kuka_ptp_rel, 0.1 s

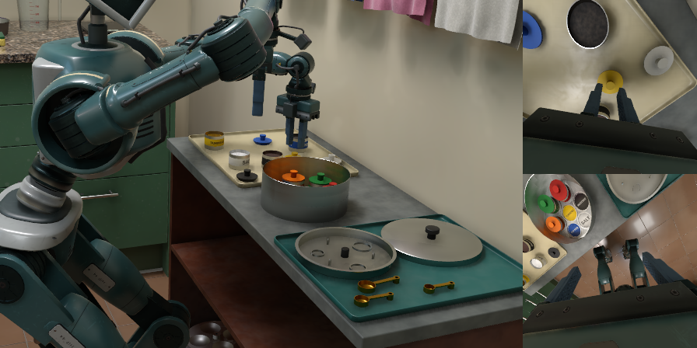R joints 122 14 -87 96 -58 97 -95, 352 8 1038, 0 0 -100, 0 -100 0, 110. L joints 80 72 -79 90 -93 91 -110, 459 444 817, 1 0 -100, 79 -62 1, 27. Torso joints 264. Base. Camera 353 -1499 1441, 1 94 -35, 100 1 6

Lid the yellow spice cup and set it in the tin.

L: PTP_REL {A1 -0.49, A2 0.00, A3 -0.19, A4 0.05, A5 -0.14, A6 -0.66, A7 0.07}
